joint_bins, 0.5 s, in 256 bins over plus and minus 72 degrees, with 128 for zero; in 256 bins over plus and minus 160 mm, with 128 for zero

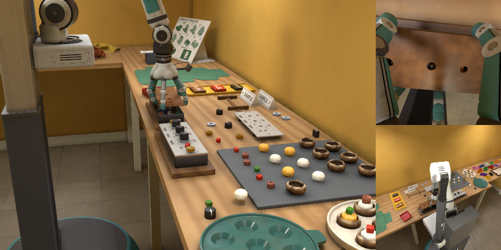R joints 13 29 133 5 17 124, 422 -79 85, 2 2 -100, -79 -62 -3, 135, tips 0 -94 143, 78 -24 148, 55 80 142, -20 28 147, -71 -15 147. Torso joints 771. Base. Camera 86 -1639 528, 25 91 -32, 96 -27 -1

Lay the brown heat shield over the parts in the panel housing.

128 128 130 129 126 127 192 128 128 128 128 127 128 128 128 128 128 128 128 128 128 128 128 128 128 128
